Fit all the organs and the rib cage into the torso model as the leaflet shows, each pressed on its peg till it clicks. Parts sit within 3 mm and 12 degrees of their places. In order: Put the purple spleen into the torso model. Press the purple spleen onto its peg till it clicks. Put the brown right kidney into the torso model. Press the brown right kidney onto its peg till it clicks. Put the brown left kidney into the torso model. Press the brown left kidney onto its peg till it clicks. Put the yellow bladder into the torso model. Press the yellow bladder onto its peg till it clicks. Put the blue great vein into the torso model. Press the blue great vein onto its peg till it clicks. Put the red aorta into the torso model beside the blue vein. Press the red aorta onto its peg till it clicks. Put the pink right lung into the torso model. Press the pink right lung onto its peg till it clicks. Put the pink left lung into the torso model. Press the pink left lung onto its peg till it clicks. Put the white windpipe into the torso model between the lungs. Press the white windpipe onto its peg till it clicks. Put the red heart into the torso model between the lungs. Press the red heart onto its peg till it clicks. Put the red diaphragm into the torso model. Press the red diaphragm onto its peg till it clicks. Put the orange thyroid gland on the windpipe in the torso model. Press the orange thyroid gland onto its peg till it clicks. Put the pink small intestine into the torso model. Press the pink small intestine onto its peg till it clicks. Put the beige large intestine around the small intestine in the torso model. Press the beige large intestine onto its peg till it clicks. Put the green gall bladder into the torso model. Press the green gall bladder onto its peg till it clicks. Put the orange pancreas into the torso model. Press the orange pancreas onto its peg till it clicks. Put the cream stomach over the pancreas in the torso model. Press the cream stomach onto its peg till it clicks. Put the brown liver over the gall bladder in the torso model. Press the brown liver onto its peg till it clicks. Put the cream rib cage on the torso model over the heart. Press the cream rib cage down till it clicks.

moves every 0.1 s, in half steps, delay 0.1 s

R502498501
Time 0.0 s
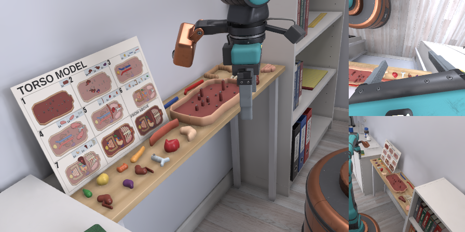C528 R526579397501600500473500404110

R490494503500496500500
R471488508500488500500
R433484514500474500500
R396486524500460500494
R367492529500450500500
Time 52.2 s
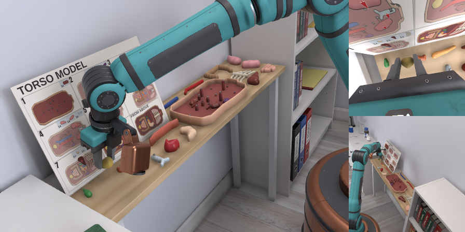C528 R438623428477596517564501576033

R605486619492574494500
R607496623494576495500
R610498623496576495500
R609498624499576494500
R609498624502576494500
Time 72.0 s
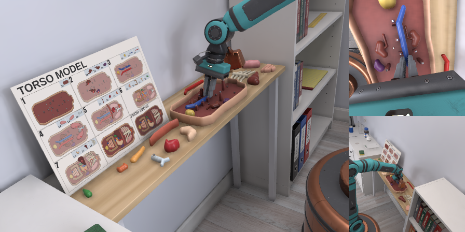C528 R512629520475597496421482558008

R501468498500500500507
R501464498500500500507
R501472498500500500507
R501486498500500500507
R503494500500500500507
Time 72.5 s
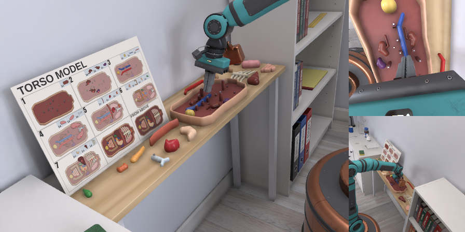C528 R512624520475597496420482558000

R503498500500500500490
hold
R496498495501500496500
R488500486504500485500
R478504476505500474500
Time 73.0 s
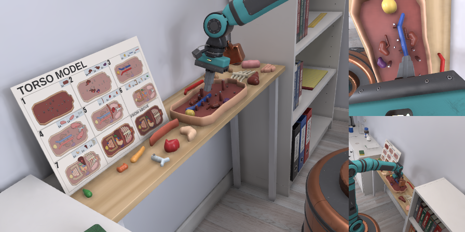C528 R511624519477597496420483558000

R472508468507500465500
R473514469507500465500
R480522477504500475500
R491528488501500486500
R498528496
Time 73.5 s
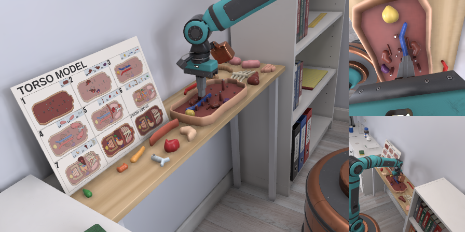C528 R506627514499600501418499557000

R501526498
R501526498
R501530498
hold
hold
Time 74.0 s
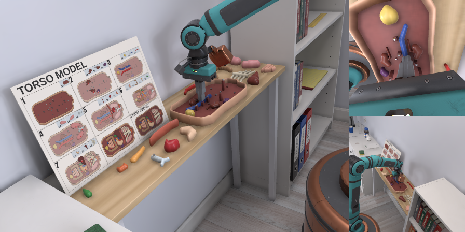C528 R506629514500600500418500558000

hold
R501516498
R503504500
R503502500
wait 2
R503478500502498501500
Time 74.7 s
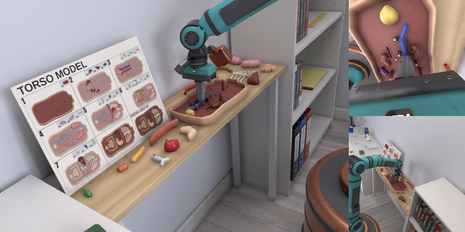C528 R506629514501600500418501558000

R503456500502492501500
R507436500503470502500
R513436503504442501500
R516450505507422500500
R516466505508412499500
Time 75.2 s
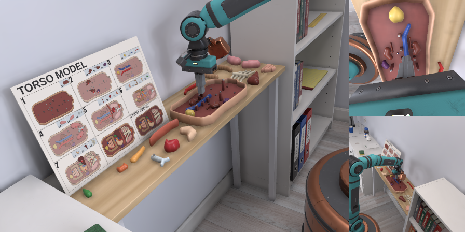C528 R507621514500600501410499544000

R516482505510412497500
R516490505511410496510
R517492508511410496506
R514494508511410496500
R513496510509412495504
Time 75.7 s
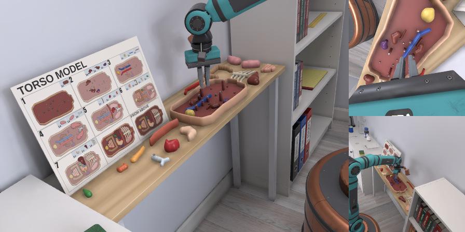C528 R510617515499600508403501478004

R509498512510412493500
R505498516512412491500
R501498518512412491504
R496498522511412489500
R492498524511412489500
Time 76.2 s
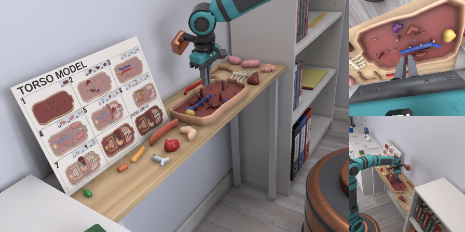C528 R511617518497599514439509422008

R486496527511412486500
R484496531511412486500
R479496534512412484500
R475498539512412484504
R470498542513412483500
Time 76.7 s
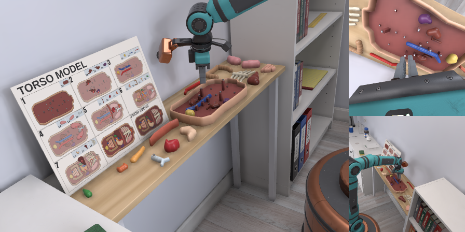C528 R508616525496598521510521403010

R466498544513414483505
R465498546513414480500
R462500546514414478506
R461502548514414478500
R462512546514414478500
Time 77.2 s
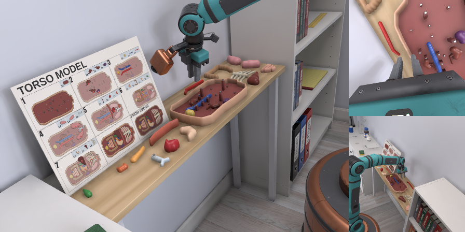C528 R500616535494596527570523433023

R465530546513418477500
R468546541513426477500
R477556530511446483500
R487552517507468490500
R495538506502486497500
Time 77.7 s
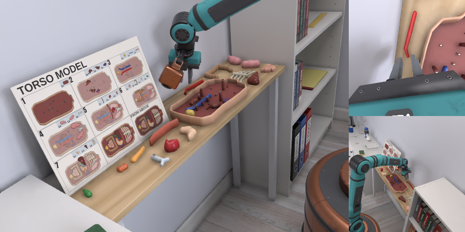C528 R492625544493595532597513482023

R499524502501494498500
R500512500
hold
hold
hold
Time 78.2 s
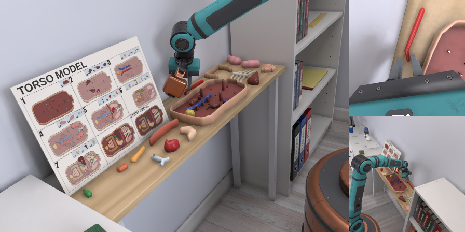C528 R492630545493594532598512486023

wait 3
R500510500499502502493
R500522500
R500526500
R501518498
hold
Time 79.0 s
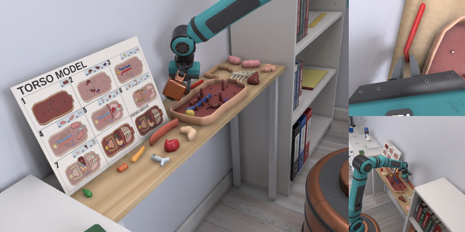C528 R492634545493595532598512485016

R501500498
hold
hold
R503498500502500501497
R503498500502500501496
R503498500500500500497
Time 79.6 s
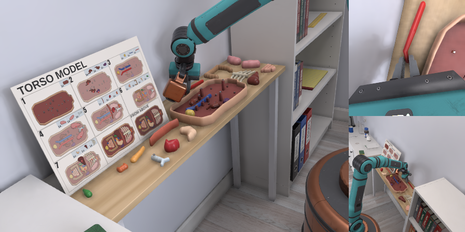C528 R492635545493594532598513485012

hold
R500498500500500500497
hold
hold
hold
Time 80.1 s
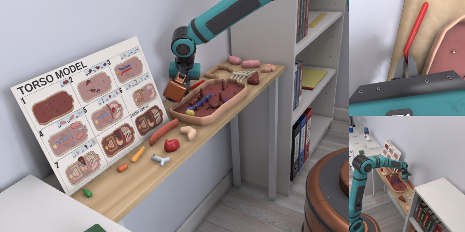C528 R492634545493594532598513485009

R501486498
R502462497
R506432479
R513404450500498500500
R523406411500494500500
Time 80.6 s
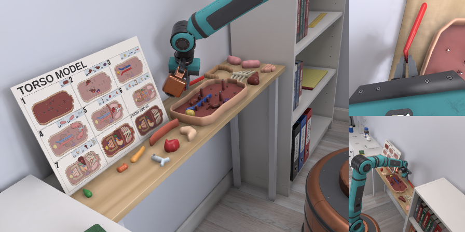C528 R492625542493594532598513486008

R529430376500492500500
R535466353500492500500
R538488340500492500500
R538502342500492500500
R535512353498492499500
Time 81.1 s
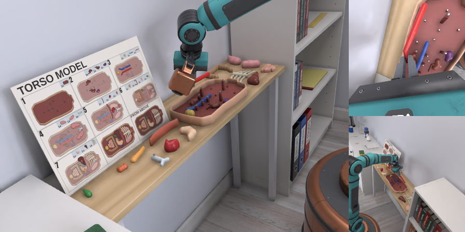C528 R499616515491594533599513491008

R529524381
R521534417498496499500
R514536453
R507530478
R505518491
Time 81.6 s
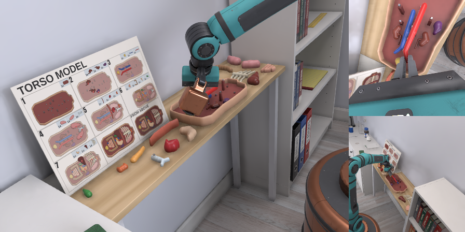C528 R503623494490594532599512495008

R502508497
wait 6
R502498501
hold
hold
hold
R503510502498496499500
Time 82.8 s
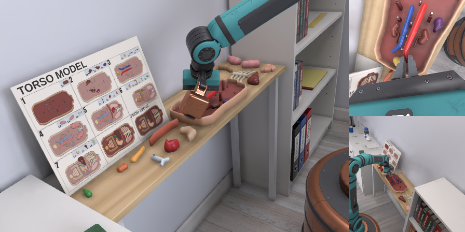C528 R503624493490594532599512494008

R505522504498494496500
R505528504
R503526502
R503518500
R503512500
